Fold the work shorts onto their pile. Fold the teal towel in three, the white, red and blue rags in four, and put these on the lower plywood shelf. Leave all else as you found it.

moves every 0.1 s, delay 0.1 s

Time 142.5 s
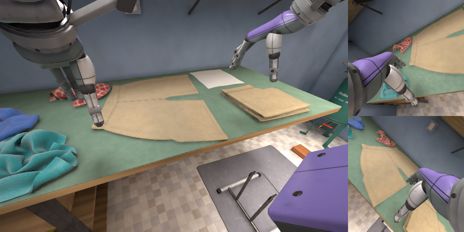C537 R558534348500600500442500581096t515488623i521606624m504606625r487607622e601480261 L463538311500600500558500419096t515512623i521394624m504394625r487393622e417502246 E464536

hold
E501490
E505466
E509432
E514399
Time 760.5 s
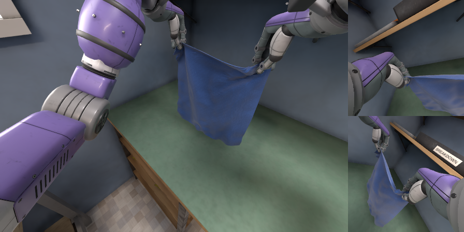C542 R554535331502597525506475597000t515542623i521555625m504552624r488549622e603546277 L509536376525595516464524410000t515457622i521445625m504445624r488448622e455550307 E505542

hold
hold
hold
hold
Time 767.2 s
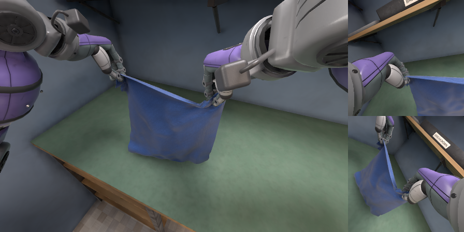C542 R525546313510597522470482594000t515542623i521555625m504552624r488549622e600526280 L467546341527594521500522402000t515457622i521445625m504445624r488448622e406562286 E505542

B498503416
B498502418
B498502418
B498503417
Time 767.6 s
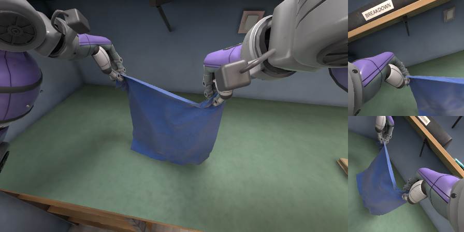C542 R525546313510597522470482594000t515542623i521555625m504552624r488549622e598526283 L467546341527594521500522402000t515457622i521445625m504445624r488448622e404562283 E505542

B497503420
B497502425
B498502430
B499502435
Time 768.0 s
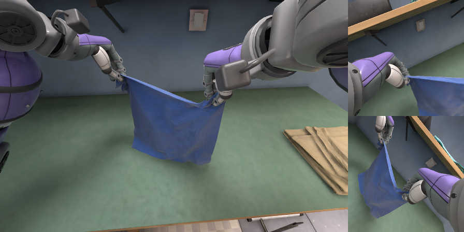C542 R525546313510597522470482594000t515542623i521555625m504552624r488549622e600526280 L467546341527594521500522402000t515456622i521445625m504445624r488448622e406562286 E505542

B499502438
B498502446
B498501454
B499501461
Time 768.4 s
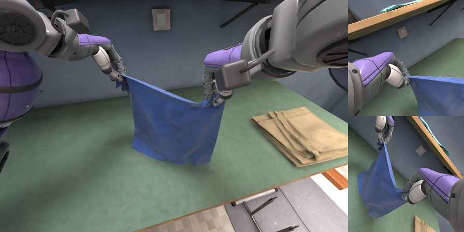C542 R525546313510597522470482594000t515542623i521555625m504552624r488549622e600526280 L467546341527594521500522402000t515456622i521445625m504445624r488448622e407562286 E505542

B500501470
B500501477
B499500486
hold
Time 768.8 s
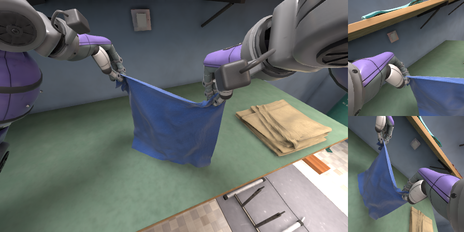C542 R525546313510597522470482594000t515542623i521555625m504552624r488549622e600526280 L467546341527594521500522402000t515456622i521445625m504445624r488448622e407562286 E505542

hold
hold
hold
hold
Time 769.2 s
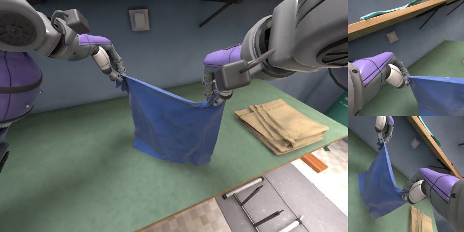C542 R525546313510597522470482594000t515542623i521555625m504552624r488549622e600526280 L467546341527594521500522402000t515456622i521445625m504445624r488448622e407562286 E505542

hold
hold
hold
hold
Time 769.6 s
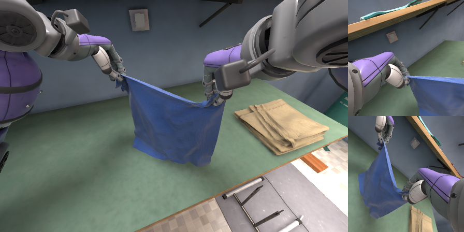C542 R525546313510597522470482594000t515542623i521555625m504552624r488549622e600526280 L467546341527594521500522402000t515456622i521445625m504445624r488448622e406562286 E505542

hold
hold
hold
hold
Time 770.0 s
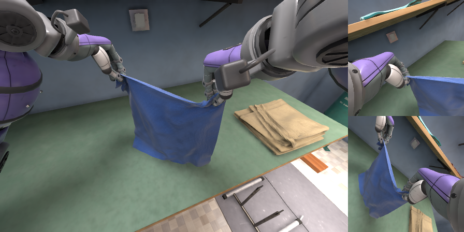C542 R525546313510597522470482594000t515542623i521555625m504552624r488549622e600526280 L467546341527594521500522402000t515456622i521445625m504445624r488448622e406562286 E505542

R502506505 L502503505501500500500
R504511509501500499500 L504506510
R506514512502500499500 L506509512501500499500
R506514512502500499500 L505509513502500499500
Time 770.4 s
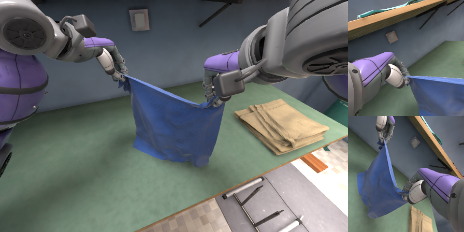C542 R527550316511597523470481594000t515542623i521555625m504552624r488549622e602529279 L468548344528593522501523403000t515456622i521445625m504445624r488448622e408563286 E505542

R506514512502500499500 L505509513502500499500
R505514512502500499500 L506509513502500499500
R506514513 L506511514502500499500
R507515515502500499500 L506512515502500499500
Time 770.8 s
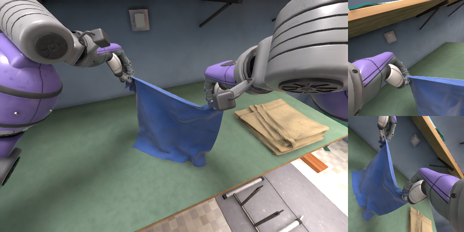C542 R529556322512596525470479593000t515542623i521555625m504552624r488549622e604533278 L471553350529592525501526403000t515456622i521445625m504445624r488448622e410566286 E505542

R507516516 L507514515502500499500
R508516516502500499500 L508514516502500499500
R509517516502500499500 L508516517502500499500
R508517517503500499500 L508517518503500499500
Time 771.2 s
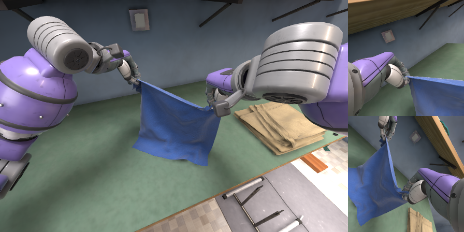C542 R533562329514595528470477592000t515542623i521555625m504552624r488549622e606538275 L474559357530591527501528404000t515456622i521445625m504445624r488448622e413570286 E505542

R508518518 L508517519503500499500
R509519519503500499500e503508495 L509517519503500499500
R509520519504500499500 L509519520503500498500
R509520519504500499500 L509519520504500498500
